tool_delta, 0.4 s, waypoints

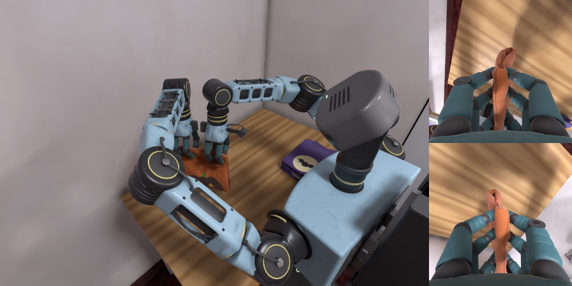R -35 503 542, -8 99 -11, -34 -13 -93, 4, tips 19 -11 129, 19 9 131, -19 8 131, -19 -11 130. L -135 504 578, 0 99 -14, 34 13 93, 5, tips 18 11 129, 19 -10 129, -19 -9 131, -19 11 131. Base. Camera 737, -5 63 78, 100 9 0

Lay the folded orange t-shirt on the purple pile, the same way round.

R504498498500499500496t499528482i500459465m500458463r500541467 L496502498500501500495t500474483i500540469m500541465r500456464 B439459394
